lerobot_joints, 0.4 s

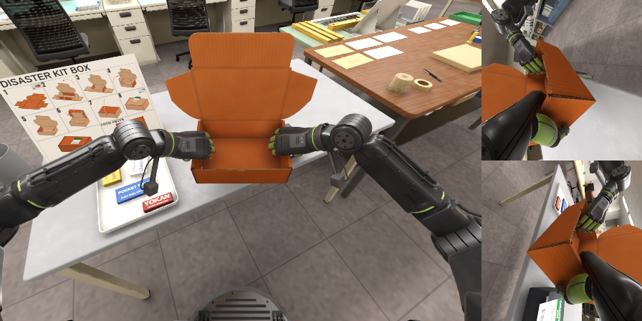R joints 41 42 -40 110 64 -63 -54, 515 -132 904, 56 -2 -83, 2 100 -1, 3, tips 13 41 124, 16 59 124, 3 60 123, -12 60 121, -29 61 109. L joints 53 50 -60 115 60 -52 -38, 501 120 904, 56 6 -83, -9 100 1, 3, tips 14 -37 124, 20 -54 124, 4 -56 123, -12 -57 121, -27 -63 109. Torso joints 399. Base. Head 0 50. Camera 100 -2 1363, 64 0 -77, 0 -100 0
{"right_j1.pos": 40.8, "right_j2.pos": 42.0, "right_j3.pos": -40.3, "right_j4.pos": 110.2, "right_j5.pos": 64.0, "right_j6.pos": -62.6, "right_j7.pos": -54.4, "right_grip.pos": 4, "right_thumb_x.pos": 13.3, "right_thumb_y.pos": 41.2, "right_thumb_z.pos": 123.6, "right_index_x.pos": 16.5, "right_index_y.pos": 59.0, "right_index_z.pos": 123.8, "right_middle_x.pos": 3.5, "right_middle_y.pos": 60.2, "right_middle_z.pos": 122.7, "right_ring_x.pos": -11.9, "right_ring_y.pos": 60.0, "right_ring_z.pos": 120.6, "right_little_x.pos": -28.9, "right_little_y.pos": 60.7, "right_little_z.pos": 108.9, "left_j1.pos": 52.6, "left_j2.pos": 49.6, "left_j3.pos": -59.5, "left_j4.pos": 115.0, "left_j5.pos": 60.1, "left_j6.pos": -52.0, "left_j7.pos": -37.5, "left_grip.pos": 4, "left_thumb_x.pos": 14.4, "left_thumb_y.pos": -36.7, "left_thumb_z.pos": 123.6, "left_index_x.pos": 19.8, "left_index_y.pos": -54.3, "left_index_z.pos": 124.2, "left_middle_x.pos": 4.1, "left_middle_y.pos": -56.1, "left_middle_z.pos": 123.4, "left_ring_x.pos": -11.7, "left_ring_y.pos": -57.3, "left_ring_z.pos": 121.3, "left_little_x.pos": -26.8, "left_little_y.pos": -63.4, "left_little_z.pos": 108.7, "t1.pos": 398.8, "forward.pos": 0.0, "left.pos": 0.0, "turn_left.pos": 0.0, "pan.pos": 0.0, "tilt.pos": 50.1}

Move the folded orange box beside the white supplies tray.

{"right_j1.pos": 40.5, "right_j2.pos": 42.2, "right_j3.pos": -40.1, "right_j4.pos": 110.9, "right_j5.pos": 63.5, "right_j6.pos": -62.4, "right_j7.pos": -53.9, "right_grip.pos": 0, "right_thumb_x.pos": 19.3, "right_thumb_y.pos": 74.2, "right_thumb_z.pos": 105.6, "right_index_x.pos": 20.1, "right_index_y.pos": 39.1, "right_index_z.pos": 115.0, "right_middle_x.pos": 3.8, "right_middle_y.pos": 54.4, "right_middle_z.pos": 120.0, "right_ring_x.pos": -11.9, "right_ring_y.pos": 55.0, "right_ring_z.pos": 118.6, "right_little_x.pos": -28.9, "right_little_y.pos": 60.3, "right_little_z.pos": 108.8, "left_j1.pos": 52.6, "left_j2.pos": 49.8, "left_j3.pos": -59.4, "left_j4.pos": 115.3, "left_j5.pos": 60.1, "left_j6.pos": -52.1, "left_j7.pos": -37.3, "left_grip.pos": 0, "left_thumb_x.pos": 19.2, "left_thumb_y.pos": -70.9, "left_thumb_z.pos": 106.4, "left_index_x.pos": 19.8, "left_index_y.pos": -30.4, "left_index_z.pos": 111.2, "left_middle_x.pos": 4.7, "left_middle_y.pos": -48.0, "left_middle_z.pos": 119.6, "left_ring_x.pos": -11.6, "left_ring_y.pos": -53.4, "left_ring_z.pos": 120.3, "left_little_x.pos": -26.9, "left_little_y.pos": -63.3, "left_little_z.pos": 108.7, "t1.pos": 398.8, "forward.pos": 62.9, "left.pos": -49.3, "turn_left.pos": 9.4, "pan.pos": 0.1, "tilt.pos": 50.0}
